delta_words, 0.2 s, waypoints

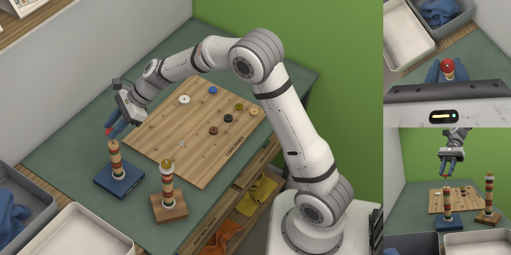R -230 1124 963, -64 72 -27, -40 0 92, 30. Base. Camera 2175, 0 76 65, 100 0 0

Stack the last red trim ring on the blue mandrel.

R down 3 close 30
